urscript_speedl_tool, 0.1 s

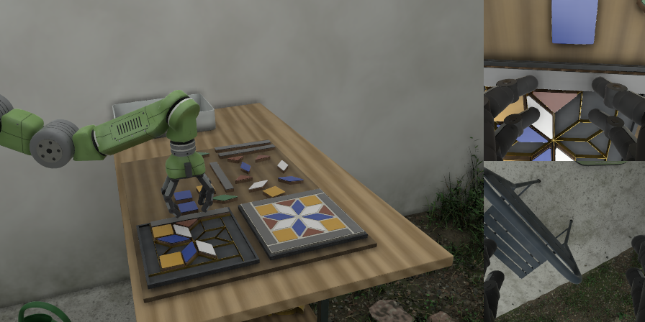R -485 493 436, 0 100 0, 35 0 94, 126, tips 18 -74 147, 18 74 147, -18 74 147, -18 -74 147. L -159 563 988, 0 100 0, 95 0 31, 51, tips 18 34 146, 18 -34 146, -18 -33 147, -18 34 146. Base. Camera 630, -2 41 91, 100 5 0

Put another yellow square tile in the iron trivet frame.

speedl(in_tool([0.000, 0.000, 0.000, 0.00, 0.00, 0.00]), a=5) # right
rq_move(0) # right
set_thumb([0.000, 0.000, 0.000]) # right
set_index([0.000, 0.000, 0.000]) # right
set_middle([0.000, 0.000, 0.000]) # right
set_ring([0.000, 0.000, 0.000]) # right
speedl(in_tool([0.215, 0.111, 0.004, 0.00, 0.00, 0.00]), a=5) # left
rq_move(151) # left
set_thumb([0.000, 0.000, 0.000]) # left
set_index([0.000, 0.000, 0.000]) # left
set_middle([0.000, 0.000, 0.000]) # left
set_ring([0.000, 0.000, 0.000]) # left
set_base([0.000, 0.000, 0.00])
